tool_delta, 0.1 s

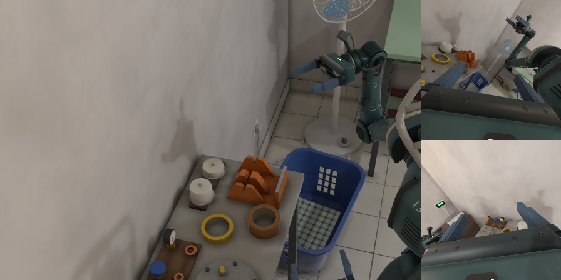R 176 937 1192, -93 7 -35, -33 19 92, 110. L 152 1117 725, -2 7 100, 94 -33 5, 110. Base. Camera 1408, -6 69 72, 100 9 0

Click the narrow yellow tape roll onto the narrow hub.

R501499498500500500500 L500502499500500500500 B503500499
